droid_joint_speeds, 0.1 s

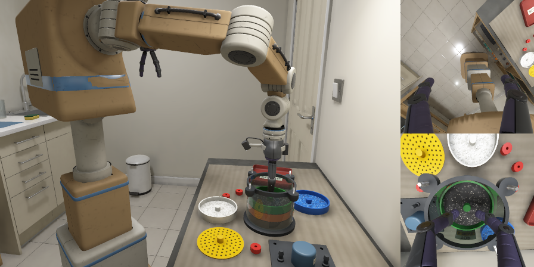R joints 78 65 -105 83 -63 -2 74, 341 -502 127, 0 0 -100, 83 56 0, 30, tips 0 -24 146, 0 23 147. L joints 128 13 -95 105 -84 36 -88, 327 117 444, 0 0 -100, 0 -100 0, 126, tips 0 75 146, 0 -74 147. Torso joints 670. Base. Camera -256 -869 467, 64 72 -25, 75 -67 -2

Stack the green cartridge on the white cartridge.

[-0.21, -0.13, -0.02, -0.19, 0.22, 0.01, -0.05, 0.76, 0.000, 0.000, 0.000, 0.000, 0.000, 0.000, 0.00, 0.00, 0.00, 0.00, 0.00, 0.00, 0.00, 0.00, 0.000, 0.000, 0.000, 0.000, 0.000, 0.000, 0.000, 0.000, 0.000, 0.00]
